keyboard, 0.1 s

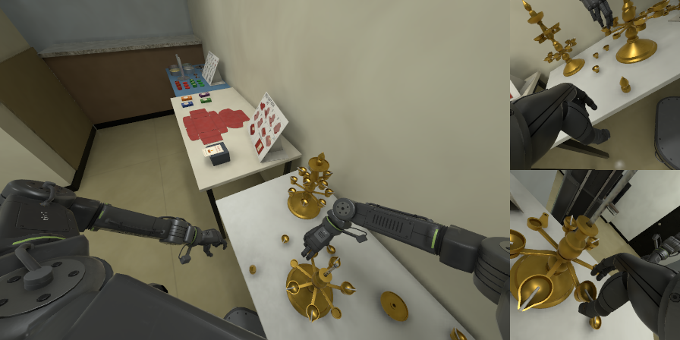R 208 634 214, -1 100 0, -86 -1 -52, 50, tips 12 8 105, 20 71 106, 5 70 106, -8 34 55, -18 33 50. L -143 684 232, 10 98 -19, -88 0 -48, 25, tips 13 -13 105, 13 -66 105, 5 -37 62, -9 -34 55, -18 -33 49. Base. Camera 1512, 0 72 70, 100 0 0

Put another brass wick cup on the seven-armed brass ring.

R> d11 r10 w1 q1
